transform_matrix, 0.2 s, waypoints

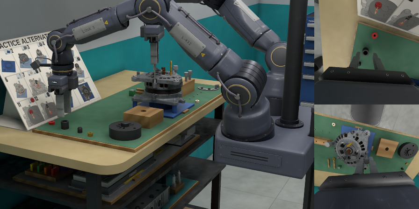R 418 74 198, -1 -1 -100, -29 96 0, 15. L 590 348 67, 0 0 -100, 20 -98 0, 38. Base. Camera -387 1596 547, 44 -85 -28, -89 -46 1
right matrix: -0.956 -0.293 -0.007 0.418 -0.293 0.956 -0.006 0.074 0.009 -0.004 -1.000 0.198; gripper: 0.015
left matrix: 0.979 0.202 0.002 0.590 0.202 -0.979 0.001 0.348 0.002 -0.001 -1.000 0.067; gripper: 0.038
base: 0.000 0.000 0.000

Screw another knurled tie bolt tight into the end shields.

right matrix: -0.956 -0.293 -0.007 0.418 -0.293 0.956 -0.006 0.074 0.009 -0.004 -1.000 0.196; gripper: 0.000
